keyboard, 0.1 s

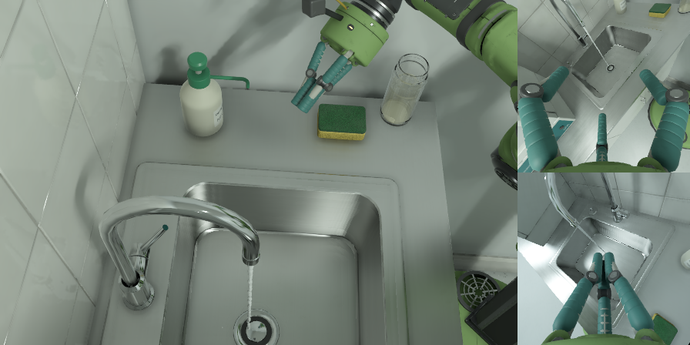R 80 658 511, -58 56 -59, -76 -10 64, 5. L 381 642 107, -71 46 53, 59 -2 80, 102. Camera 956, 2 86 51, 100 -2 0

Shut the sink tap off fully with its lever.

R> a13 f14 s13 i1 e3 l2 z2
